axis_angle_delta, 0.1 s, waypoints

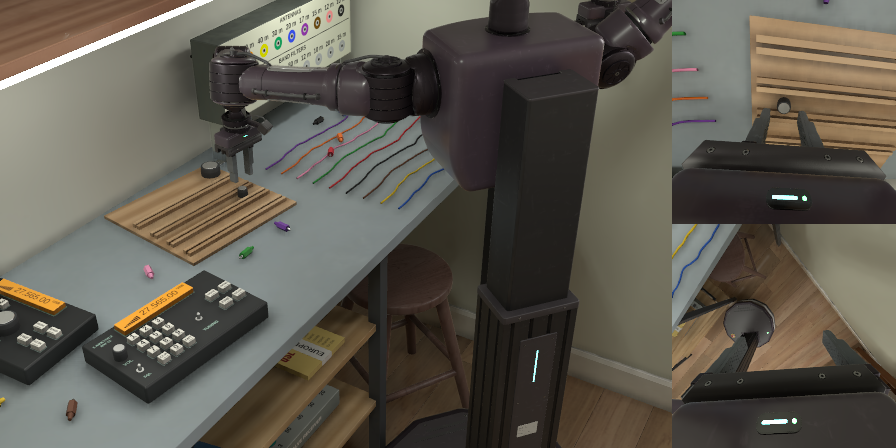R 326 -394 328, 0 0 -100, 0 -100 0, 110. L 524 424 72, 0 1 -100, -54 84 0, 39. Base. Camera -1244 736 1038, 81 -25 -53, -31 -95 -3

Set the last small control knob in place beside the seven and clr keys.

right position: 0.0 0.1 0.0; rotation: -0.40 -0.89 -0.22 0.1
left position: 0.1 0.0 -0.5; rotation: 0.12 -0.97 -0.21 0.3
base: -0.1 0.1 0.0
